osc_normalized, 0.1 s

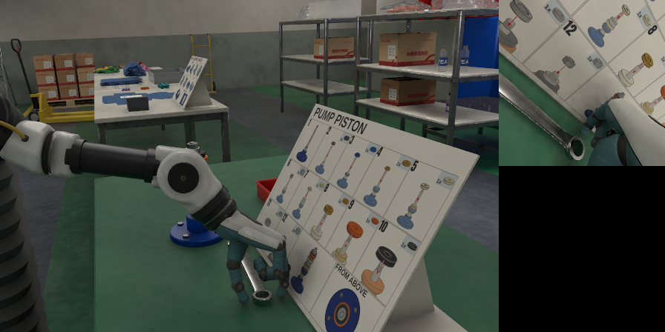R 499 -572 816, -5 -24 -97, 98 -20 0, 27, tips 15 18 124, 15 76 125, 6 43 75, -10 40 66, -22 39 60. Base. Camera 241 -1144 1209, 38 88 -29, 91 -40 -4

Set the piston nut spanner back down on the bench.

[0.000, 0.000, 0.000, 0.000, 0.000, 0.000, 0.44, 0.000, 0.000, 0.000, 0.000, 0.000, 0.000, 0.000, 0.000, 0.000, 0.000, 0.000, 0.000, 0.000, 0.000, 0.000, 0.000, 0.000, 0.000]
